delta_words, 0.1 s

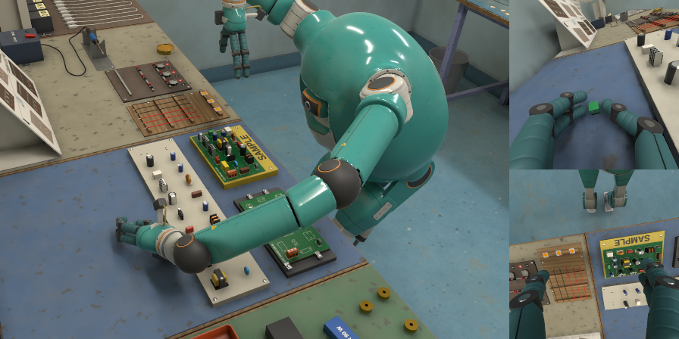R -26 627 1269, 0 100 0, 37 0 -93, 126, tips 0 -75 146, 12 74 147, -12 74 147. L -222 821 841, -62 37 69, 78 33 53, 20, tips 0 19 145, 12 -18 147, -12 -19 146. Base. Camera 834, 3 61 79, 100 -5 0

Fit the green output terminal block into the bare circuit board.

R right 0 L down 1 near 1 tipaway 0 close 7t500496501i500505500m500504500 B500500500
